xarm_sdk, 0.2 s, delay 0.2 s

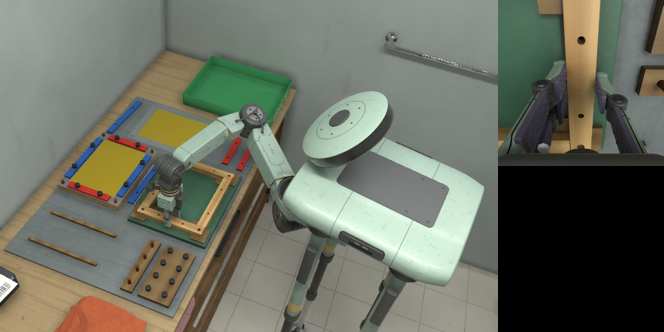R 591 158 59, 0 0 -100, -18 98 0, 29. Base. Camera -70 1006 1457, 29 -63 -72, -85 -51 10
arm.set_servo_cartesian([591.5, 158.1, 58.5, 179.9, 0.0, -169.4])
arm.set_gripper_position(206)
base.move(0.0, 0.0, 0.0)

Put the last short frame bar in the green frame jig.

arm.set_gripper_position(286)
